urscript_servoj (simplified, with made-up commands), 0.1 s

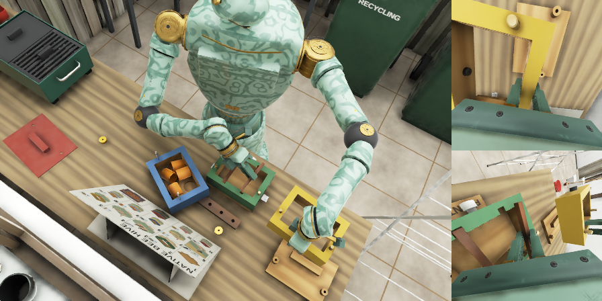R joints 59 12 -64 113 63 -80 -47, 453 128 115, 28 70 -65, 36 56 75, 14. L joints 106 35 -92 61 -123 110 55, 646 302 158, 0 0 -100, 91 -42 0, 22. Torso joints 226. Base. Camera 940 78 1175, -47 -5 -88, -22 97 7
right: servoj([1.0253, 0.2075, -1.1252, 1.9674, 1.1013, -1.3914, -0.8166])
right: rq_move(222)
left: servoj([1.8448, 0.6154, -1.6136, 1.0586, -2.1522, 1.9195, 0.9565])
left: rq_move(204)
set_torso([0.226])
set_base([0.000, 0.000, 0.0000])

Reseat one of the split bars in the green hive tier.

right: servoj([1.0440, 0.1815, -1.0850, 1.9817, 1.1590, -1.4786, -0.6265])
right: rq_move(233)
left: servoj([1.8488, 0.6104, -1.6192, 1.0517, -2.1525, 1.9289, 0.9498])
left: rq_move(255)
set_base([0.000, 0.000, -0.0001])
